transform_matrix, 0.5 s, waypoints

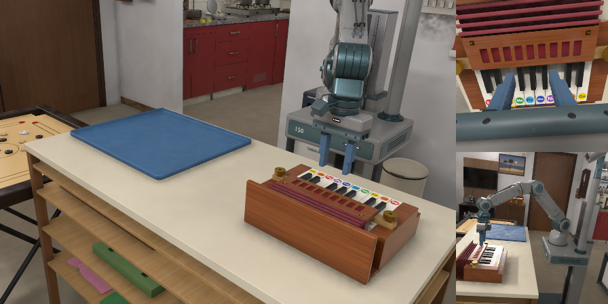R 606 287 172, 0 0 -100, -2 -100 0, 46. Base. Camera 1399 657 551, -70 -60 -39, -66 75 4
matrix: 1.000 -0.025 0.005 0.606 -0.025 -1.000 -0.001 0.287 0.005 0.001 -1.000 0.172; gripper: 0.046
base: 0.000 0.000 0.000

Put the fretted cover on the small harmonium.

matrix: 1.000 -0.027 0.003 0.502 -0.027 -1.000 -0.005 0.281 0.003 0.005 -1.000 0.251; gripper: 0.104
base: 0.000 0.000 -0.001
